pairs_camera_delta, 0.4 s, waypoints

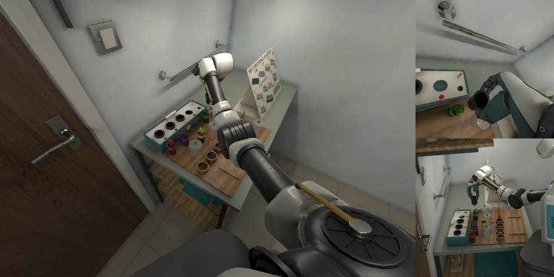R 13 -227 809, -3 64 77, -22 -75 62, 41, tips 15 17 124, 24 74 125, 6 73 125, -10 43 56, -22 42 51. Base. Head -28 45. Camera 623, 2 -67 -74

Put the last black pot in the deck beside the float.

position x=+1 y=+0 z=-1 rotation rx=+0.0 ry=-0.1 rz=+0.1 grip=-15 thumb thumb_x=+1 thumb_y=+18 thumb_z=-4 index index_x=-1 index_y=-10 index_z=-2 middle middle_x=+0 middle_y=-10 middle_z=-3 ring ring_x=+0 ring_y=-1 ring_z=+0 little little_x=+0 little_y=+0 little_z=+0 | base forward=+18 left=+41 turn_left=-0.1
